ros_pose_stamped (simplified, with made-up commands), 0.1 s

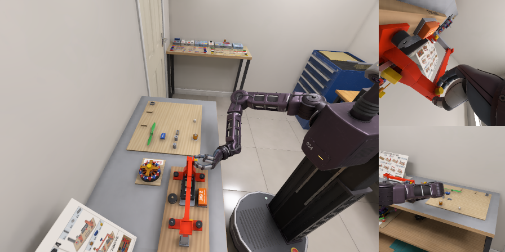R 583 -99 1003, 97 -22 11, 21 97 9, 23, tips 12 20 104, 20 55 105, 5 57 105, -8 35 48, -18 35 44. Base. Camera 728 346 1614, -17 -73 -66, -98 19 4
pose: {position: {x: 0.5827, y: -0.0994, z: 1.0026}, orientation: {x: 0.107, y: 0.658, z: -0.049, w: 0.744}}
gripper: {position: 0.0234}
thumb: {thumb_x: 0.0122, thumb_y: 0.0204, thumb_z: 0.1041}
index: {index_x: 0.0204, index_y: 0.0554, index_z: 0.1047}
middle: {middle_x: 0.0054, middle_y: 0.0574, middle_z: 0.1051}
ring: {ring_x: -0.0083, ring_y: 0.0348, ring_z: 0.0484}
little: {little_x: -0.0184, little_y: 0.0351, little_z: 0.0441}
base: {forward: 0.0000, left: 0.0000, turn_left: 0.000}

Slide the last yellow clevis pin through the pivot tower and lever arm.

pose: {position: {x: 0.5843, y: -0.0990, z: 1.0023}, orientation: {x: 0.106, y: 0.658, z: -0.049, w: 0.744}}
gripper: {position: 0.0292}
thumb: {thumb_x: 0.0123, thumb_y: 0.0195, thumb_z: 0.1040}
index: {index_x: 0.0194, index_y: 0.0624, index_z: 0.1047}
middle: {middle_x: 0.0054, middle_y: 0.0593, middle_z: 0.1044}
ring: {ring_x: -0.0083, ring_y: 0.0338, ring_z: 0.0534}
little: {little_x: -0.0184, little_y: 0.0341, little_z: 0.0461}
base: {forward: -0.0001, left: 0.0000, turn_left: 0.000}
